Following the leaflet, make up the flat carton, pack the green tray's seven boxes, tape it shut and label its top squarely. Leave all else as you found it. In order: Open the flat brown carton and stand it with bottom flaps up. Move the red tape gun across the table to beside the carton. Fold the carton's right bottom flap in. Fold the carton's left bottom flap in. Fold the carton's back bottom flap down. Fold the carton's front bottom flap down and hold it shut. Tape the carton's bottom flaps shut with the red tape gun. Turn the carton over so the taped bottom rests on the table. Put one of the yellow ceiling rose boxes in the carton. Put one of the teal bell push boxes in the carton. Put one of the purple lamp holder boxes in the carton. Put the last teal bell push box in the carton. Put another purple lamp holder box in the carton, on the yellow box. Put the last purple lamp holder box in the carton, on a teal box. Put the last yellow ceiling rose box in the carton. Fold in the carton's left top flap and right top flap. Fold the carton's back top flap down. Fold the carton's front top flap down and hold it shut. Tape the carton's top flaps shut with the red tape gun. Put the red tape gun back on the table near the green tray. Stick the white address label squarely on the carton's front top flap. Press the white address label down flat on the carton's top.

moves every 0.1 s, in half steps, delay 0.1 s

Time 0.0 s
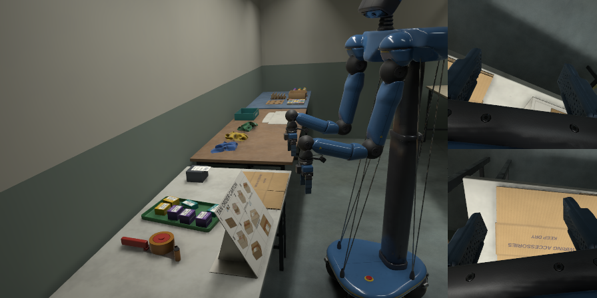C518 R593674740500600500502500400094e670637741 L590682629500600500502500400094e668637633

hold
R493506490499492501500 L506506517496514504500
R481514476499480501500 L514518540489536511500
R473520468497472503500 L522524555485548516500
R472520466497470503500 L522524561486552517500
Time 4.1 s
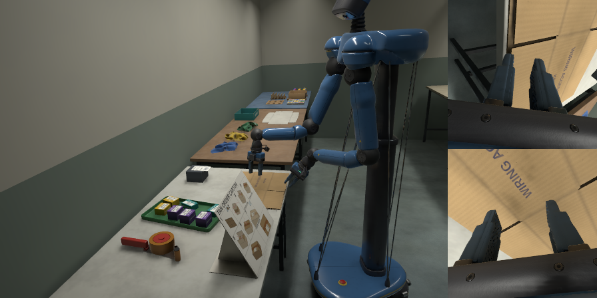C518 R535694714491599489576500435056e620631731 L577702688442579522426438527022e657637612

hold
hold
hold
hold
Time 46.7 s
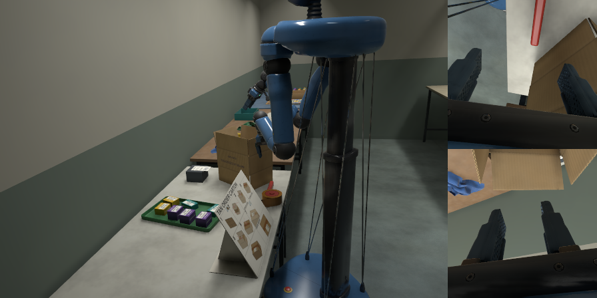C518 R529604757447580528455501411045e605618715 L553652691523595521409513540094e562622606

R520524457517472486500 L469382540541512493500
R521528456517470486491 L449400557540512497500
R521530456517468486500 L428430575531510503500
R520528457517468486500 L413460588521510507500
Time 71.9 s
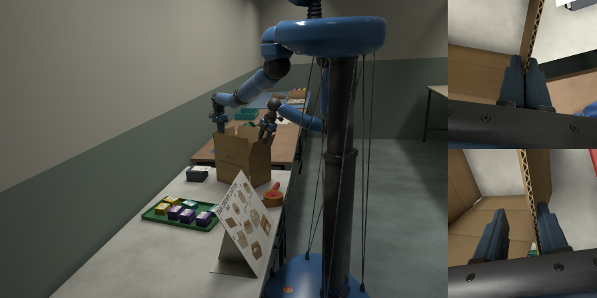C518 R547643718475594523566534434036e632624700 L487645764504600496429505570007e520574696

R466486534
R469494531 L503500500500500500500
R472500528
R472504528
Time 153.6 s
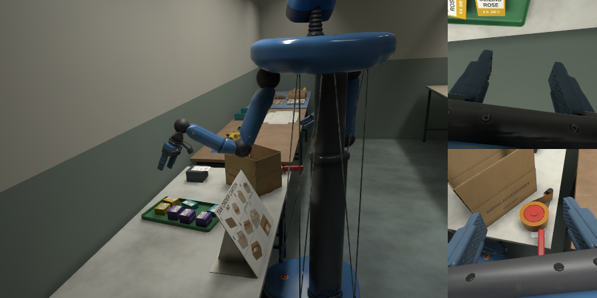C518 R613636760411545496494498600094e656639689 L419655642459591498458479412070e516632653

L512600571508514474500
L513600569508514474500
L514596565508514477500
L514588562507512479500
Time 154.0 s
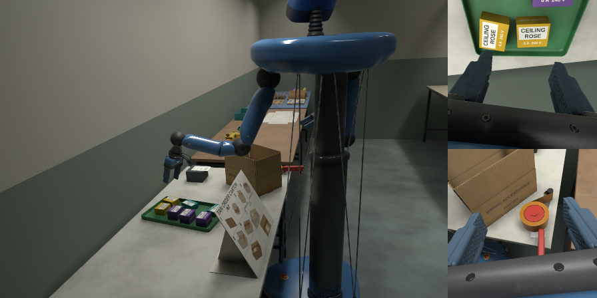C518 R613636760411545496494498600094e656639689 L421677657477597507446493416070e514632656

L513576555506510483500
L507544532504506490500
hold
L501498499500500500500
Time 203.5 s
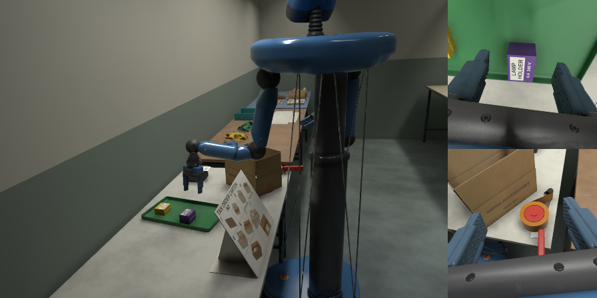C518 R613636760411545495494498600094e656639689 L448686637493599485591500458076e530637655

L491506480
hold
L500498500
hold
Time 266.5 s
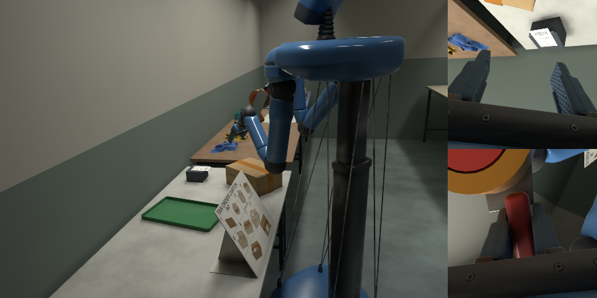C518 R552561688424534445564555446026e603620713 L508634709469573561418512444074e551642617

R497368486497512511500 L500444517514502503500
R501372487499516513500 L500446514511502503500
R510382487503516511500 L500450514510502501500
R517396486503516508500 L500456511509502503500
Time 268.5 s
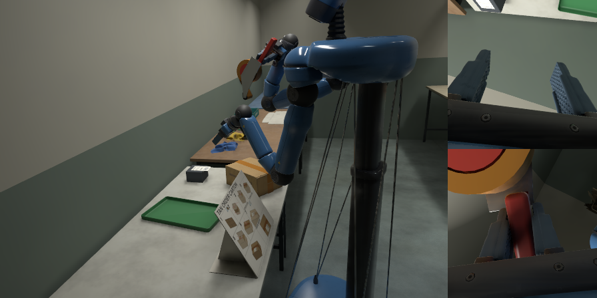C518 R540526629436528429570560460026e553584683 L487619639445565553442516420074e557640571

B464521578
B465521577
B466521574
B469520569
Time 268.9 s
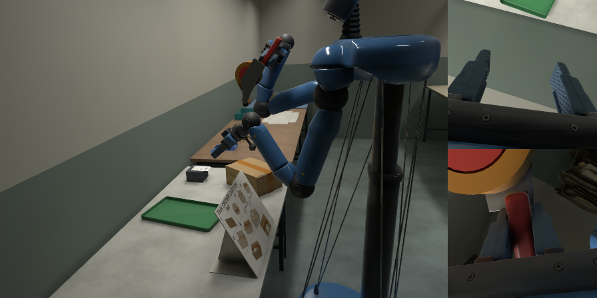C518 R542526593454528416577560478026e542584649 L488619591435565539462516409074e573640541

B471518564
B474516557
B478514549
B483512539
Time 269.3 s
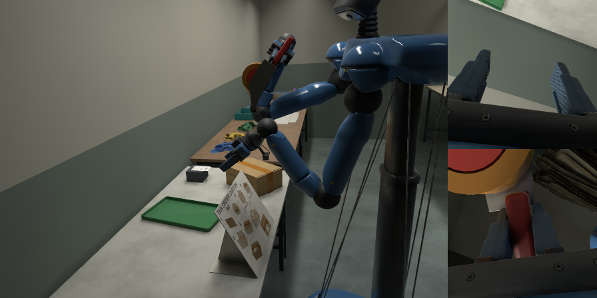C518 R550526567470528409580560492026e540584622 L497619555429565527479517404074e589641521

L499500504 B488509529
B492505518
B497502508
B501501504
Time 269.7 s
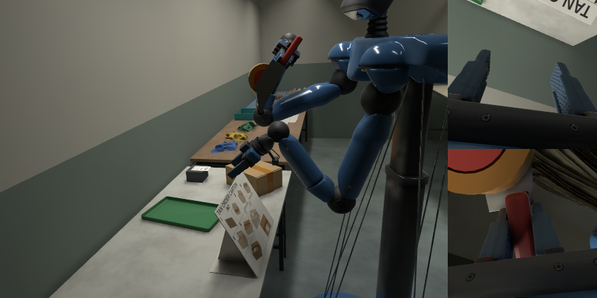C518 R553526558475528407580560497026e540584613 L501619543427565522485517403074e595641515

B505500507
B509500514
B513501520
B516502525
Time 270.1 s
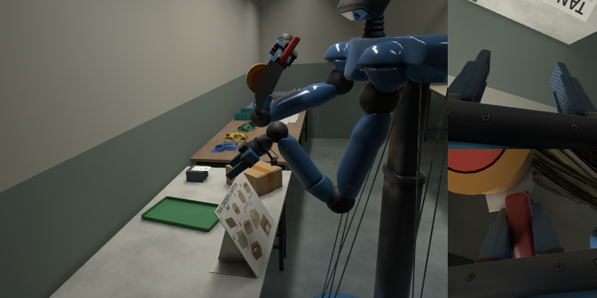C518 R550525557479527406580560499026e534584609 L499619539426565519489516402074e593640514

B519503530
B523503536
B526502540
B528502544
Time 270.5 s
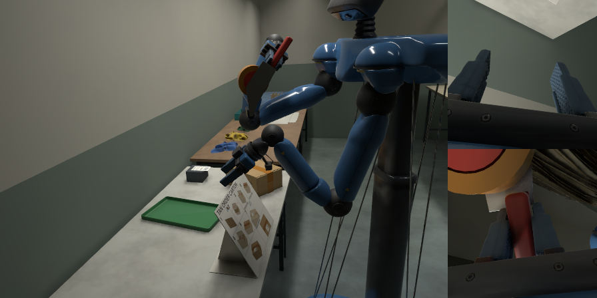C518 R541526545489528405580560508026e520584597 L492619522425565511499516401074e588640508

B530503547
B533504551
B534504553
B535504555
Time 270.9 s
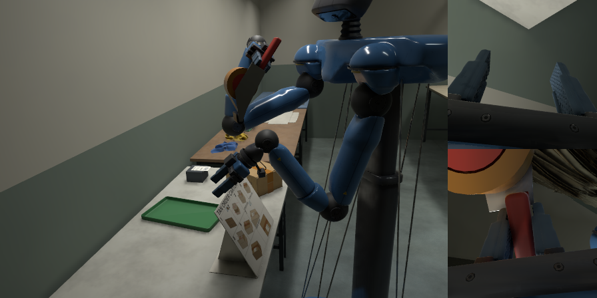C518 R530526530504527404578560520026e502584577 L485619499424565499514516402074e583640499

B536504556
B537504557
B536504557
B535504556
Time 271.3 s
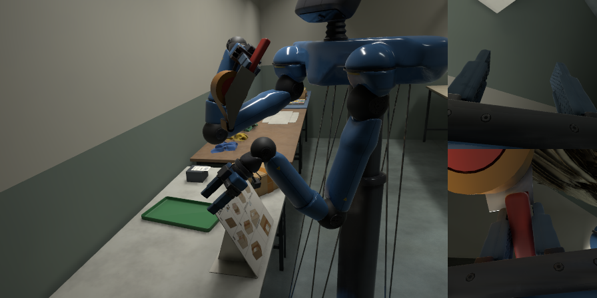C518 R521526509520528406573560533026e485584551 L482619471425565486531516406074e578640489

B535504555
B534504553
B532504551
B530503548
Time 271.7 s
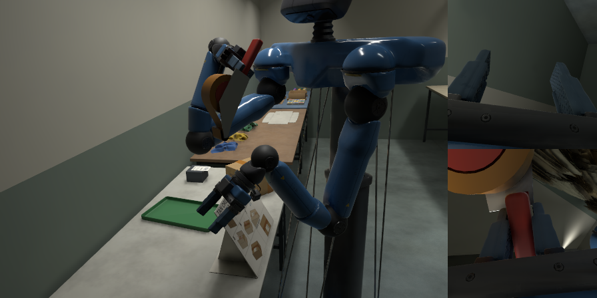C518 R516526488536528411566560545026e474584524 L484619445428565474546516413074e576640478

B528503544
B526503540
B523502535
B519501530
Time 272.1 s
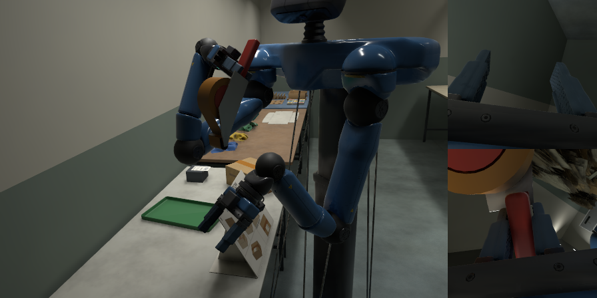C518 R515526472546528416560560553026e468584502 L488619425432565466557516419074e575640470

B516501525
B512501519
B509501514
B505500508
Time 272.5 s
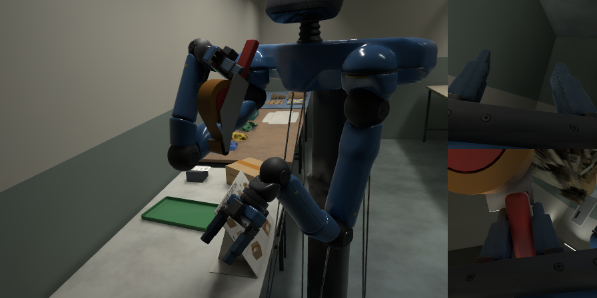C518 R514526464552528419557560556026e467584492 L491619416434565462561516423074e575640466

hold
hold
hold
R501504504e500504500 L501504501e500506500
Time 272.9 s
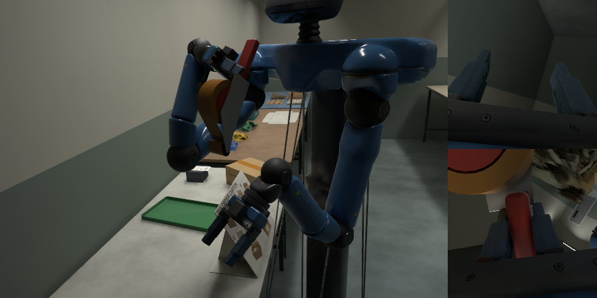C518 R515526464552528419557560557026e466584491 L491619416435565461562516423074e575640465

R500518500e500518500 L500520500e500520500
R500534497e500534500 L501536499e500534500
R500544497e501546501 L500546500e504542501
R500550500e503552503 L500552500e507544504
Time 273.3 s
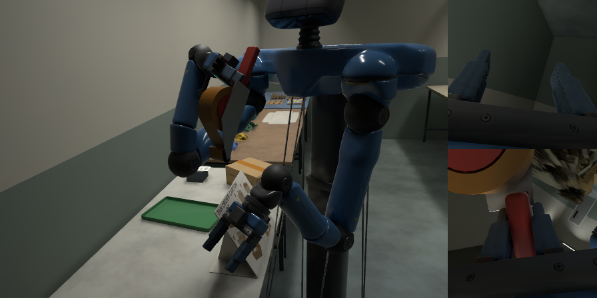C518 R515533464552528419557560557026e467592491 L491626415435565461562516423074e576647466

R500546503e500548503 L501548501e506544503
R501540504e500542500 L501542501e501542501
R503536503e499536499 L501536501e499540499
R501536501e499536499 L501536501e499540499
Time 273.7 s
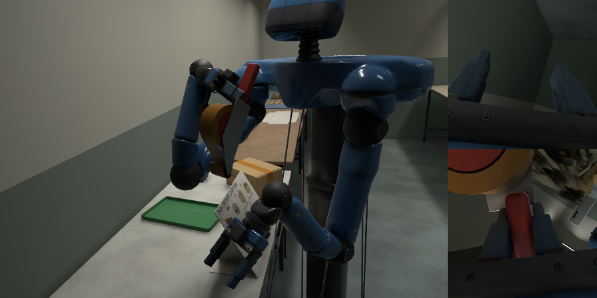C518 R515543464552528419557560557026e467602491 L491636415435565461562516423074e577656466

R500538500e499538499 L500538500e499540499
R500532500e497532497 L500534500e494540497
R500518500e496518496 L500520500e491530494
hold
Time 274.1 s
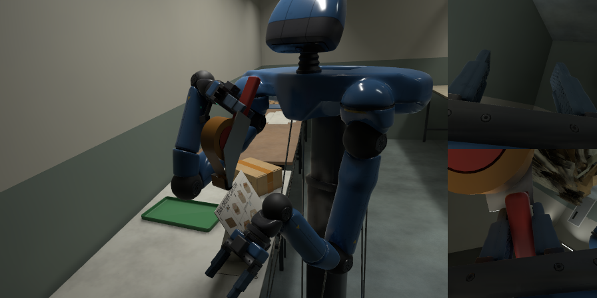C518 R515550464552528419557560557026e466609491 L491643415435565461562516423074e575665465

hold
R503498503
hold
hold
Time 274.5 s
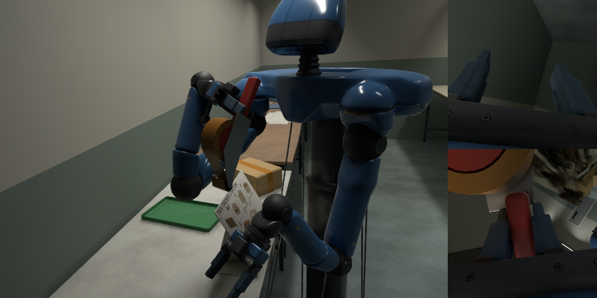C518 R515550464552528419557560557026e466609491 L491643415435565461562516423074e575665465

R446526506508512489500
R393556515515524476500
R377566528518528470500
R384566537518528470500
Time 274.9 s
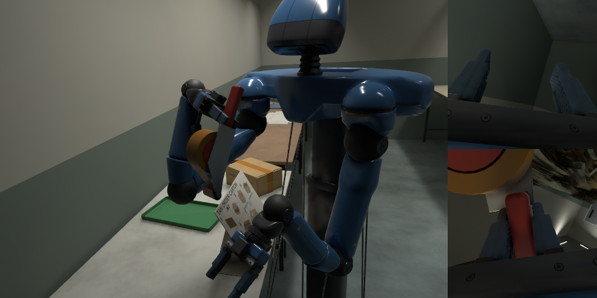C518 R497560467545529415573544553026e458621508 L491643415435565461562516423074e575665465

R393566537517530472500
R394564533515532470500
R393564532515532467500
R390566535515532467500 L503500500
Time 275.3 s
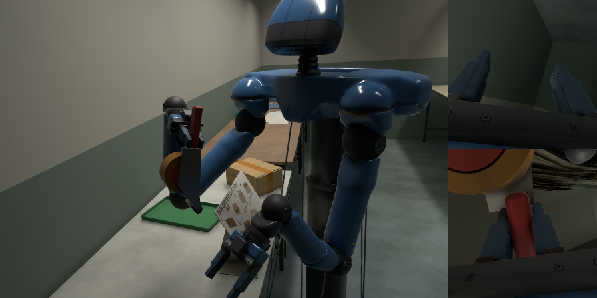C518 R473574475531530410591518538026e458636529 L491643415435565461562516423074e575665465

R388568539514532469500
R390568540513532467500
R393570543513532467500
R396570543513532467500
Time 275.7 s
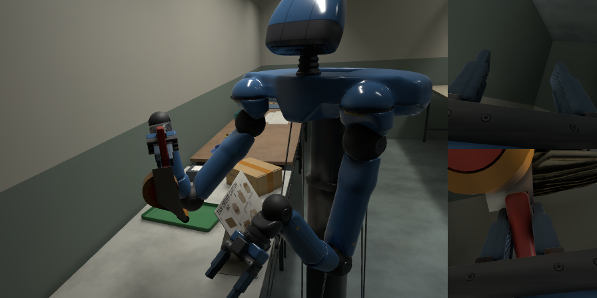C518 R448590484517533407598491515026e463646544 L491643415435565461562516423074e575665465

R398572546513532467500
R400576547514532466500
R403580550514532466500
R406584553514534466500
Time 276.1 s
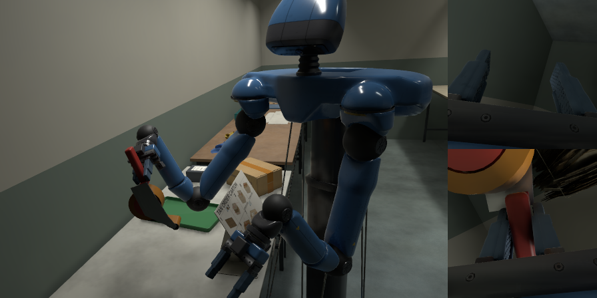C518 R426607495505540408593465490026e468650552 L491643415435565461562516423074e575665465

R411586556515534467500
R418588557517532466500
R424592560518534465500
R430596560520534466500
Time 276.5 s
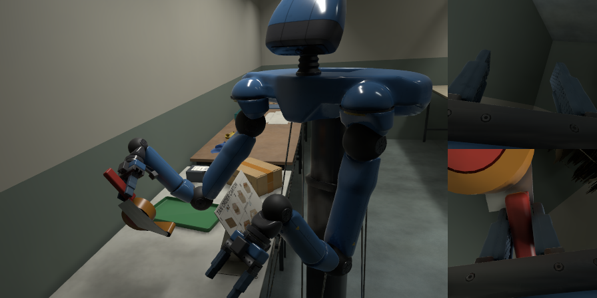C518 R407628508494550414576446463026e470652557 L491643415435565461562516423074e575665465

R437602564522534466500
R445604567524536465500
R455608571527536465500
R465608575531534463500
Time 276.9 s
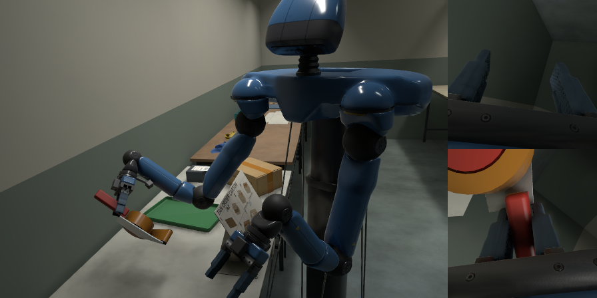C518 R395651523488566426547438437026e471653560 L491643415435565461562516423074e575665465

R475606577532534462500
R482604578535534462500
R493604581537534460500
R502598581537532460500
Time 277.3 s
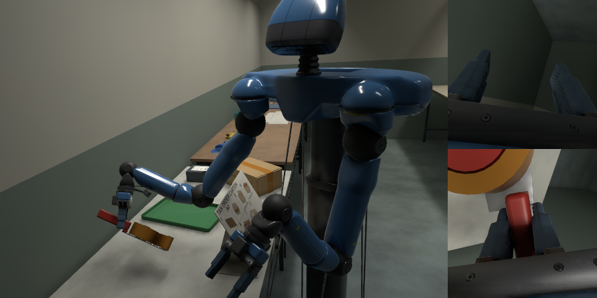C518 R391676540494585448511449415026e470652562 L491643415435565461562516423074e575665465

R510586578537530463500
R515574573535526464500
R520562568534524466500
R524554564531522469500
